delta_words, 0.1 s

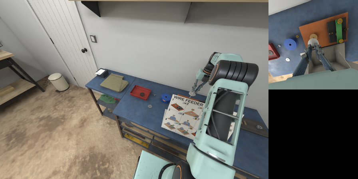R 511 540 526, -1 100 0, 91 1 -41, 14. Base. Camera 1543, 0 71 70, 100 0 0

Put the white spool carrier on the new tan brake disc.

R right 2 down 17 tipaway 0 close 14 B500500500
